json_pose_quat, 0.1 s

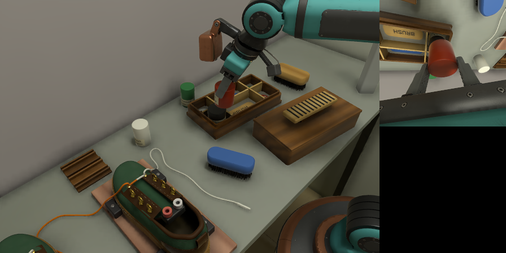R 515 142 165, 36 9 -93, -21 98 1, 53. Camera 128 693 629, 51 -54 -67, -75 -66 -4
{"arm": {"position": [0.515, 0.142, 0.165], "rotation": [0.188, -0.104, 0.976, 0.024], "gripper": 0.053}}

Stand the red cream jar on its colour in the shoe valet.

{"arm": {"position": [0.510, 0.047, 0.165], "rotation": [0.188, -0.063, 0.980, 0.010], "gripper": 0.047}}
